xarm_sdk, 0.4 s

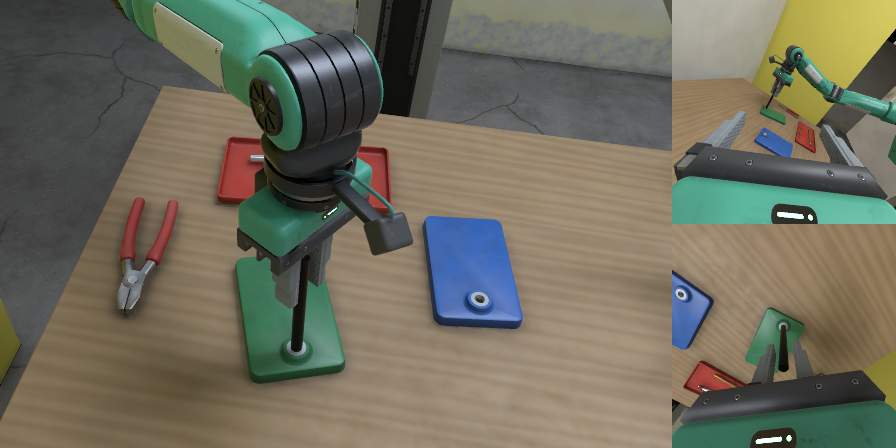R 755 -174 128, 0 -1 -100, 76 -65 1, 26. L 655 271 239, 19 -98 -7, -93 -20 32, 110. Camera 1148 -179 613, -69 5 -72, -1 100 8
right.set_servo_cartesian([754.6, -173.7, 127.6, 179.6, 0.1, 49.6])
right.set_gripper_position(197)
left.set_servo_cartesian([654.9, 271.0, 238.9, 102.3, -71.0, -1.0])
left.set_gripper_position(850)

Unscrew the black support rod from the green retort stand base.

right.set_servo_cartesian([754.5, -172.7, 127.6, 179.7, 0.2, 49.7])
right.set_gripper_position(0)
left.set_servo_cartesian([654.7, 271.1, 239.0, 102.4, -71.0, -1.1])
